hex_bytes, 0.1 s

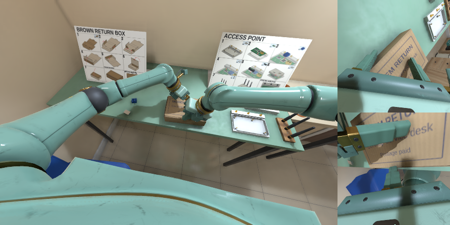R 78 464 270, -42 90 14, 89 44 -14, 0. L 106 483 382, 60 79 -11, 40 -41 -82, 84. Base. Camera 1351, 0 84 54, 100 0 0

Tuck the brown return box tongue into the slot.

7C77E47AB800800800FFF8008008008008008003E6800800800
